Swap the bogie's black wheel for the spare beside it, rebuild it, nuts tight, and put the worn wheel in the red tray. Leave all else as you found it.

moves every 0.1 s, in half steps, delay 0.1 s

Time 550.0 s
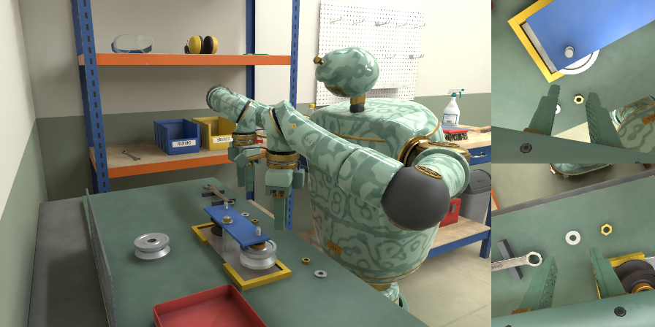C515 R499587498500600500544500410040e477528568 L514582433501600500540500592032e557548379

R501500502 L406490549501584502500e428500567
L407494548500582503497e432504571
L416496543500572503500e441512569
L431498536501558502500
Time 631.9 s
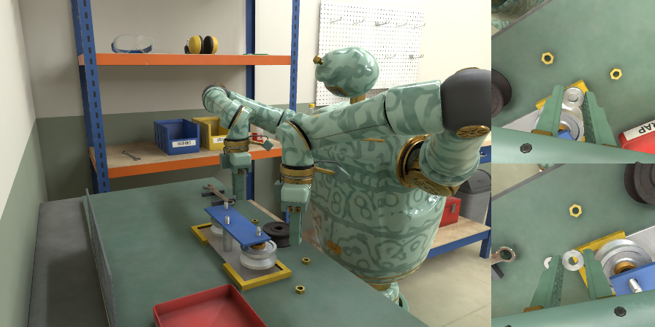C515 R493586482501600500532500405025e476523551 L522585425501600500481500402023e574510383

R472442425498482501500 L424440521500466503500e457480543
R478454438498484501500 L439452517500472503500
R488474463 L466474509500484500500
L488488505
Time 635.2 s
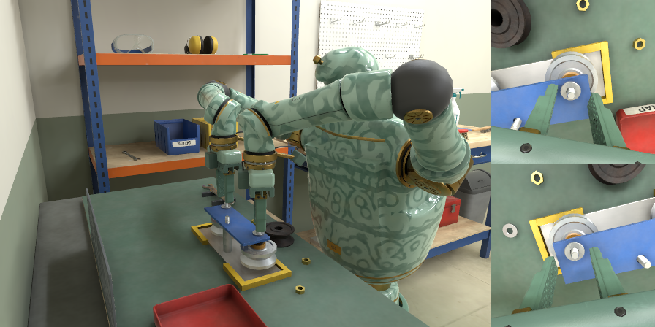C515 R487582470500600500541500409040e477522542 L509581428500600500507500400037e567510388

R487516588502534499500 L552516437500476500500e559516452
R484546594502540499500 L552544434500474500497e557536443
R485564590502540499500 L550566435499472498500e548546445
R490570576501536502500 L547574441499474498500
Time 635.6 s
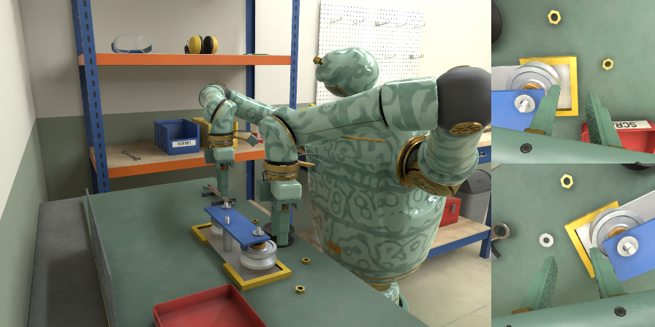C515 R483589488500600499516499401040e476528561 L520589414500600500524500403031e579516377

R493570552501524502500 L542568453500476500500
R497564528502512499500 L534556462500482500500e531552465
R499538511502504499500 L519534476499490498500e518540475
R500514503 L507512489499496498497e505518491
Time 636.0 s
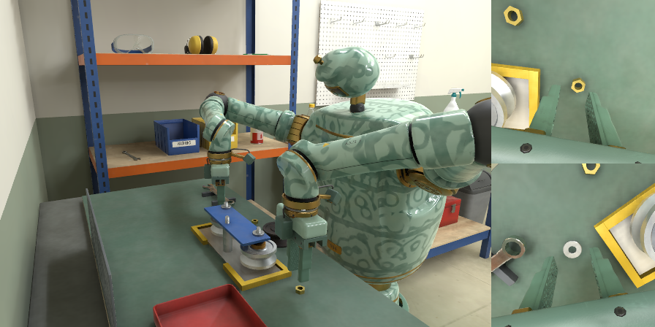C515 R482601495500600500505500400040e475535568 L526601406500600501537500407031e585525370

Le498498501
L501498502
hold
hold
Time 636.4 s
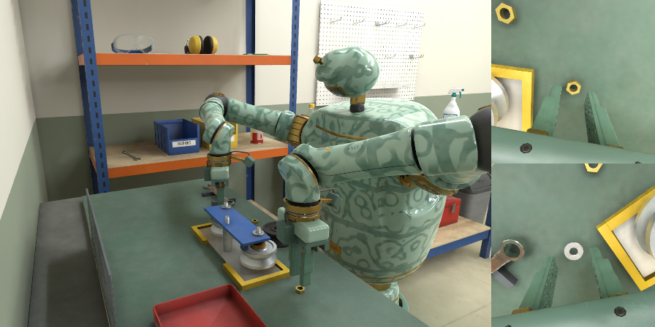C515 R482602495500600500505500400040e475535567 L526601406500600500537500407028e585525370

hold
hold
R500512500 L501512502
R500526500 L503524500
R498532501 L502530499
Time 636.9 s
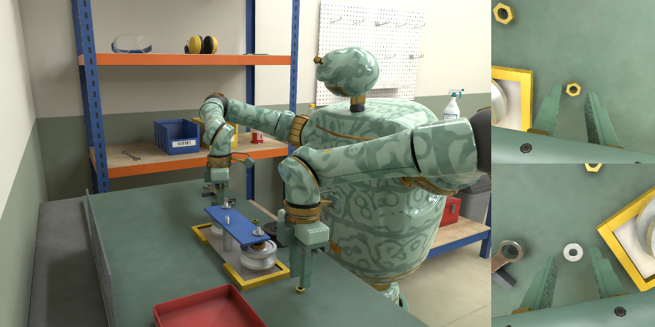C515 R482604495500600500505500400040e475536567 L527603406501600500537500407028e585526370

R500526500 L500526500
R500516500 L501516502
hold
hold
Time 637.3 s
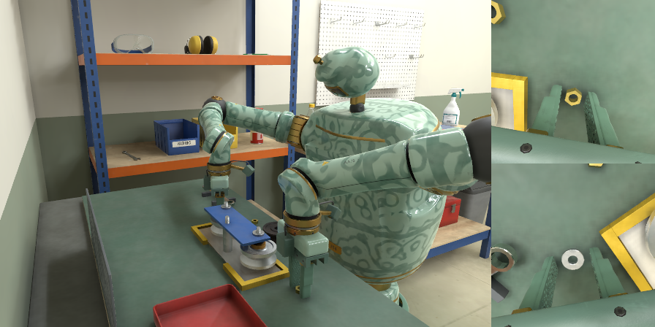C515 R482608495500600500505500400040e474538567 L527607406501600500537500407028e584528370

R503498500500500500460 L500500500500500500472
hold
hold
hold
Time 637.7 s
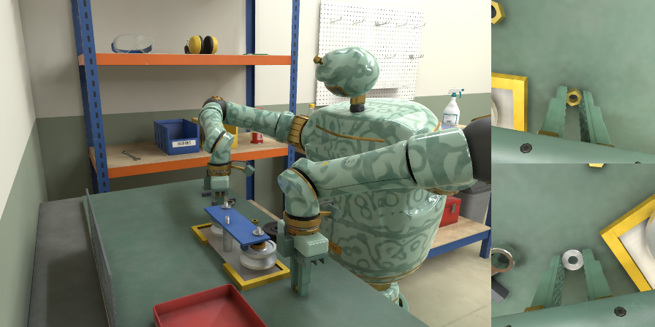C515 R482608495500600500505500400023e474538567 L526607406501600500537500407016e584528370

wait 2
R500474497 L503476500501498502500
R501448492 L503452500501492502500
R504428476498494501500 L501434502498474501500
R507426458500486500500 L500432500497454500500e513462513
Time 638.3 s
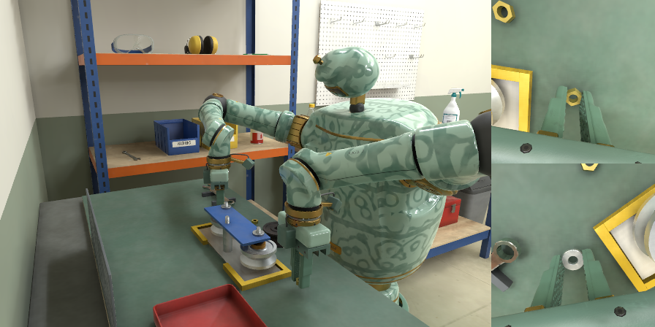C515 R482599493500600500506500400023e475534565 L527599406500600500545500411016e586524371

R509426441500480500500 L500434500500444500500e514470511
R511428429500480500500 L500442500502448499500e514478507
R514436419500478500500 L500462500500468500500e507488505
R513446412500478500500 L500484500500488500500
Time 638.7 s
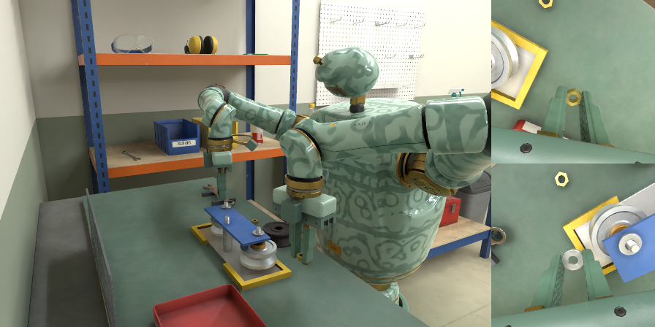C515 R484585479500600500520500402023e476525551 L527588406500600500572500430016e589519372

R511460406497480500500 L501498502500498500500
R513468402497480500500 L500500500
R514474401498480501500
R514476403498480501500
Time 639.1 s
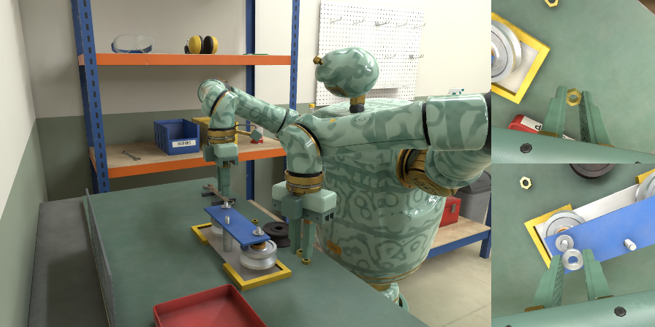C515 R487578459500600501535500406023e479520531 L526587406500600500573500431016e589519372

R512480413498482501500 L503500500
R509484428497484500500
R505492459
R501498486
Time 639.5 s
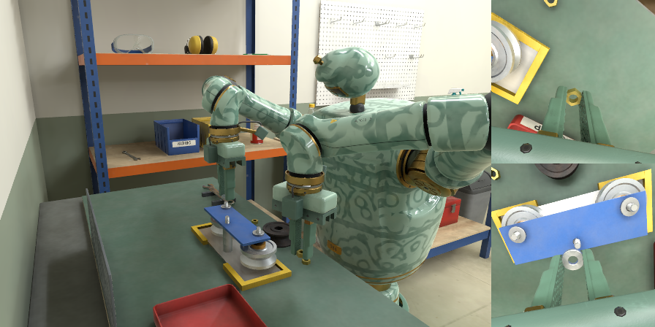C515 R489574444500600500545500410023e485520517 L527588406500600500572500431016e589519372

hold
hold
hold
hold
R500518503
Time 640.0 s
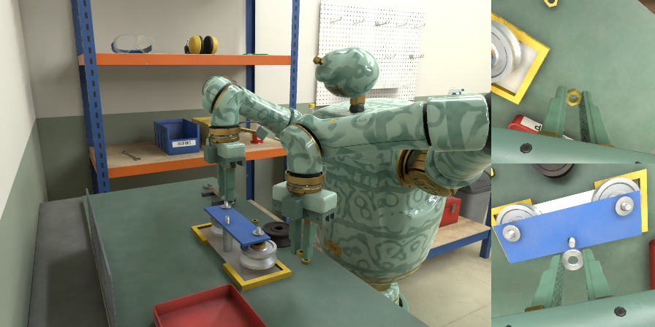C515 R489574444500600500544500410023e485520517 L527588406500600500572500431016e589519372

R498538501
R498546501
R498540501
R501530502
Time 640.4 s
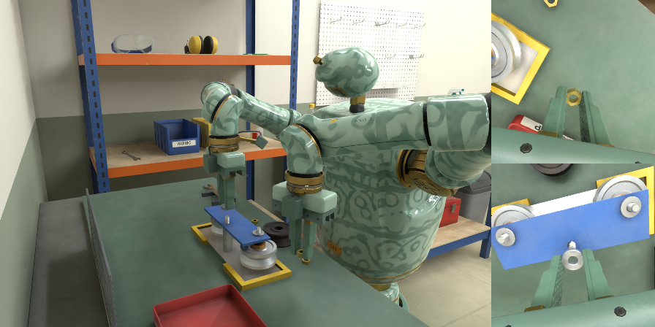C515 R489582444500600500544500410023e482524517 L527588406500600500572500431016e589519372

R501520502
hold
hold
hold
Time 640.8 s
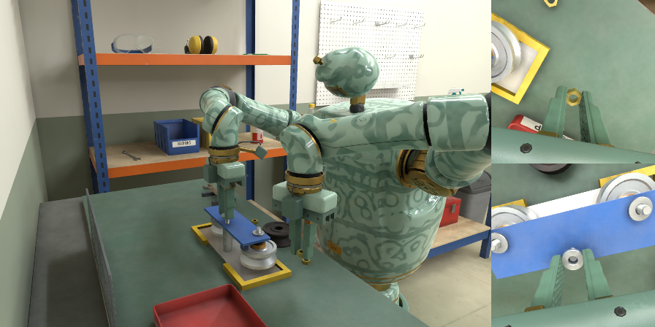C515 R489585444500600500544499410023e482526517 L527588406500600500572500431016e589519372

R500506500
R500514500
R500518500
R500516500
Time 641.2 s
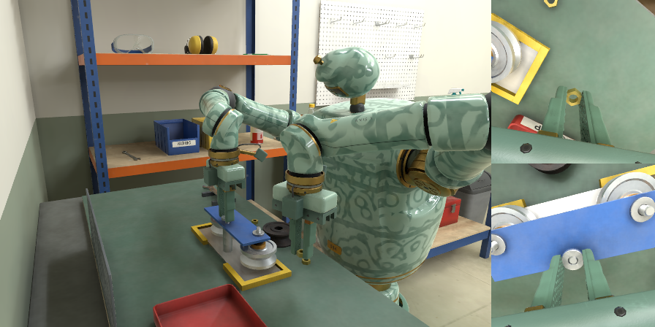C515 R489588444500600500545499410023e481527517 L527587406500600500572500431016e589519372

R501510502
hold
hold
R500500500500500500517
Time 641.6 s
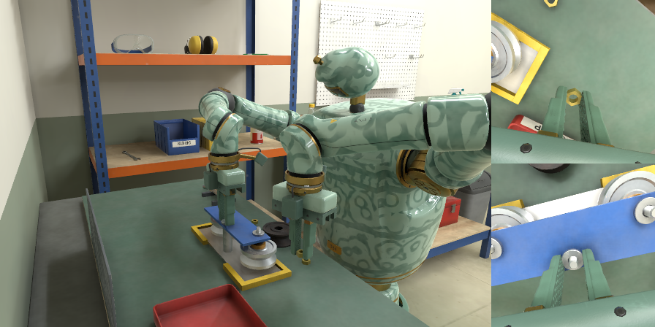C515 R489589444500600499545499410023e481528517 L527588406500600500572500431016e589519372

hold
hold
hold
R501494502
R501470502
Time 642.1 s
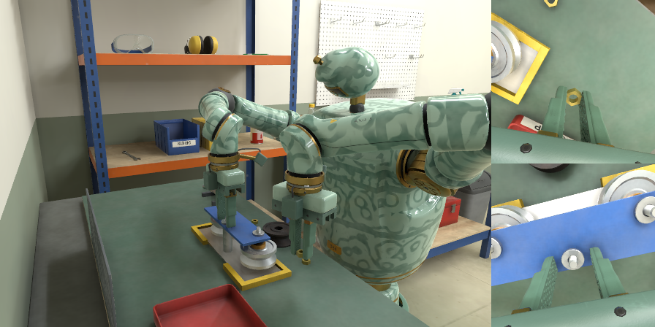C515 R489589444500600500544499410040e481528517 L527588406500600500572500431016e589519372

R504446505 L498494501
R513444525500502500500 L495474507
R521458550501506502496 L487454516500498500500
R529484580501510502500 L466456538500488500500
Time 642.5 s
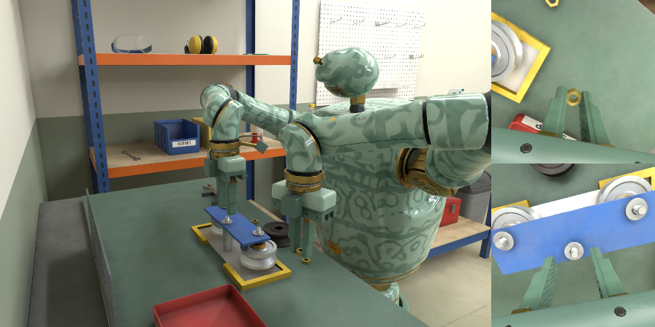C515 R490580447500600499544500410040e482521522 L526584407500600500573500431016e588516374

R537504596502512499497 L446470560500480500500
R539518605502512499500 L431482574500476500500
R541522606502512499500 L427486578500474500500
R544524604502514499500 L427488578500474503500e419484562
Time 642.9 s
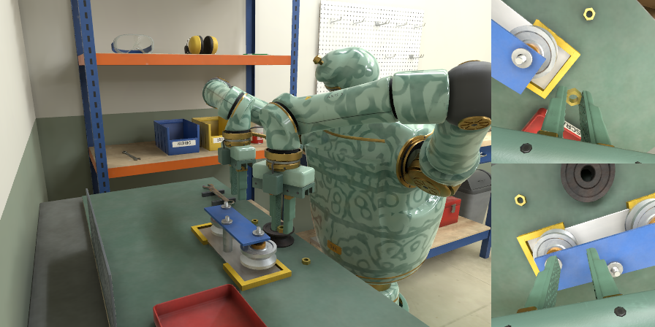C515 R497581467500600500536500407033e477522540 L514578419501600500581499442016e573509385

R542526602502514499496 L427488578500474503500e420498560
R538528590503512500500 L427490578501474502500
R530526574503508500500 L428490577501476502500e428508567
R517514543502506499500 L436490568500478503500e437514559
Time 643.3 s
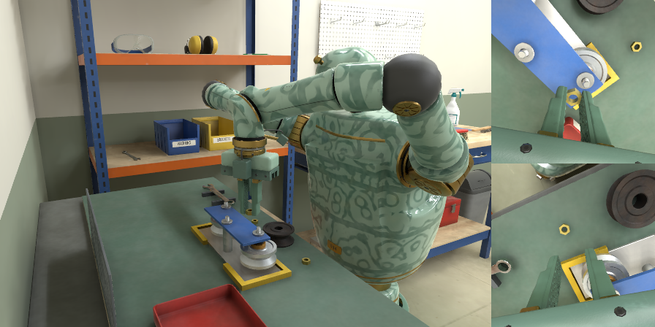C515 R505586486499600500528500404029e476525554 L499576435501600500591499458016e557509399

R508506516 L449492555500482503500
L470496530501490502500
L488498510501496502500
L500498500
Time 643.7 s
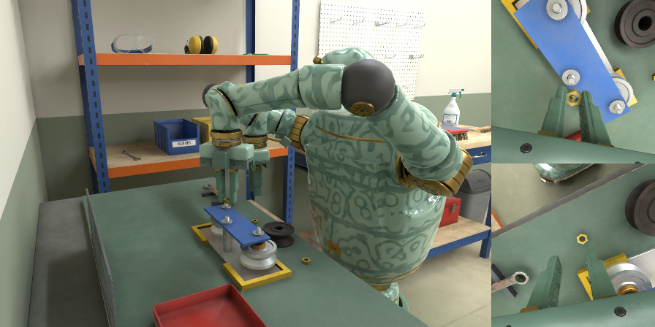C515 R506588490500600500526500403029e476526556 L489575444500600500595500468016e550510406

hold
hold
hold
L501518502
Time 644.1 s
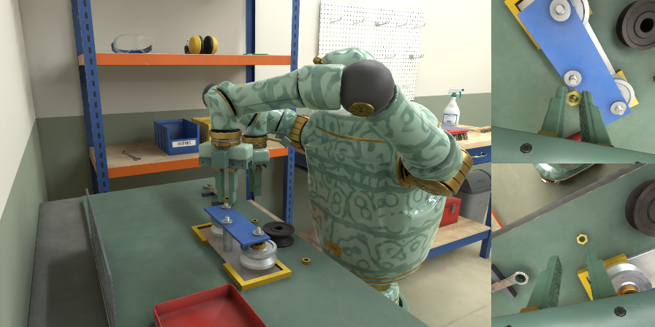C515 R506588490500600500526500403029e476526556 L490575444500600500595500468016e550510406

L501536502
L501542502
L501534502
L503524500
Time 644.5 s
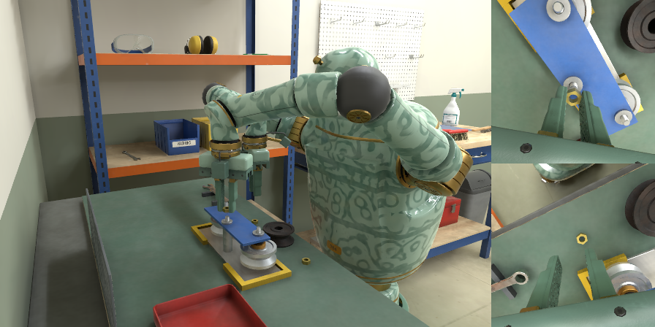C515 R506588490500600500526500403029e476526556 L490582444500600500595500468016e548513405

L503516500
L502508499
hold
hold
